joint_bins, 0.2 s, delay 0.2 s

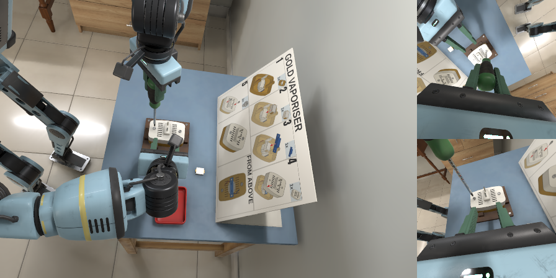R joints 93 10 -70 51 -64 75 -84, 568 43 94, -30 76 -57, 93 37 -1, 42. L joints 117 24 -79 95 91 -101 133, 510 88 234, 0 0 -100, -89 46 0, 29. Torso joints 398. Camera 689 -266 758, -3 49 -87, 91 38 18

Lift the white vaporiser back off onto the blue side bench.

129 129 128 130 128 128 129 98 131 128 130 125 130 124 39 1 127
